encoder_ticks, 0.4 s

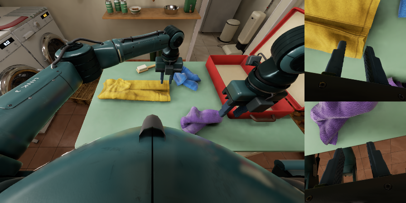R joints 97 73 -87 142 98 -93 69, 283 -245 182, 0 1 -100, 0 -100 -1, 37. L joints 82 -4 -87 58 81 -89 61, 514 -68 94, 1 1 -100, -2 -100 -1, 30. Torso joints 377. Base. Head 0 54. Camera 102 0 495, 58 0 -81, 0 -100 0
3148,2879,1053,3664,3166,984,2835,37,2980,1998,1062,2706,2965,1030,2738,30,377,0,0,2048,2049,2667

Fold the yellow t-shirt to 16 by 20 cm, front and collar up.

3148,2879,1053,3664,3166,984,2841,37,2975,1991,1060,2694,2961,1035,2738,30,377,0,0,2048,2050,2666
